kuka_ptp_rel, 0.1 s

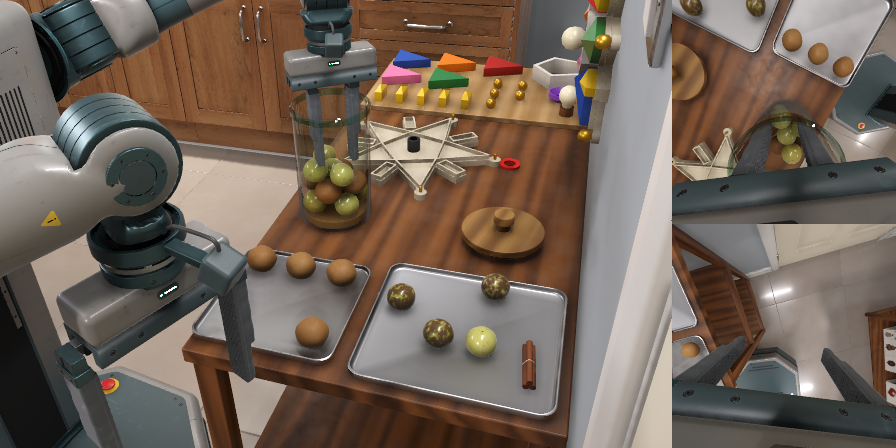R joints 101 40 -86 100 100 -99 76, 605 -220 166, 0 0 -100, -27 -96 0, 128. L joints 117 62 -107 123 103 -85 11, 493 316 133, 4 -5 -100, -75 -66 0, 42. Torso joints 580. Base. Camera 925 -511 636, -39 73 -56, 90 44 -5

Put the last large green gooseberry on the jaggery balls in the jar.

; hold
